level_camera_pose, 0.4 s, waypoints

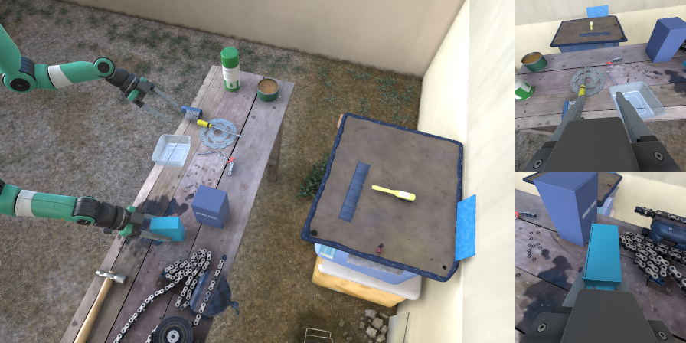R -277 1047 400, 75 67 1, 1 1 -100, 37. L -300 964 800, 75 61 -25, -32 0 -95, 59. Base. Camera 1788, 0 86 51, 100 0 0
R431762350575567501501501400037 L425741450575561475468500405059 B500500500

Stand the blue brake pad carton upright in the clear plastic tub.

R430754351575566502503500400033
